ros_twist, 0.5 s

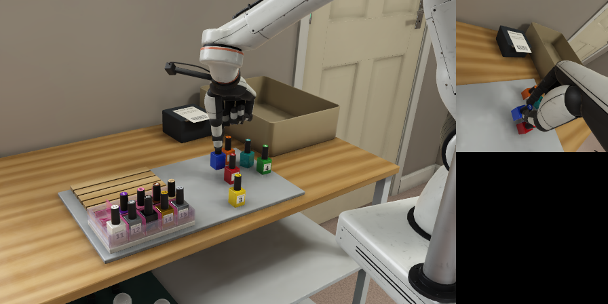R 521 314 115, 0 1 -100, 85 -52 -1, 1, tips 21 49 177, 23 82 179, 9 62 96, -14 57 85, -30 57 77. Camera -487 717 593, 83 -35 -43, -37 -93 4

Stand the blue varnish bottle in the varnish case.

twist: {linear: {x: -0.082, y: 0.142, z: 0.122}, angular: {x: 0.00, y: -0.01, z: 0.02}}
gripper: {position: 0.000}
thumb: {thumb_x: 0.000, thumb_y: 0.000, thumb_z: 0.000}
index: {index_x: 0.000, index_y: 0.000, index_z: 0.000}
middle: {middle_x: 0.001, middle_y: 0.002, middle_z: -0.010}
ring: {ring_x: -0.001, ring_y: 0.004, ring_z: -0.008}
little: {little_x: -0.002, little_y: 0.003, little_z: -0.008}
